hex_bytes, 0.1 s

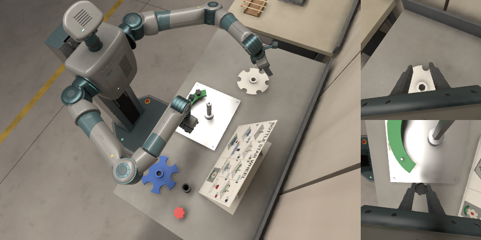R -95 1094 429, 1 100 0, 80 -1 -60, 31. L 357 1082 752, 49 87 4, 9 -1 -100, 49. Base. Camera 1204, -11 91 40, 99 12 0

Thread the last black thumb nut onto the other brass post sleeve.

8C77797DD7F5806751D688008008008008008009DC800800800
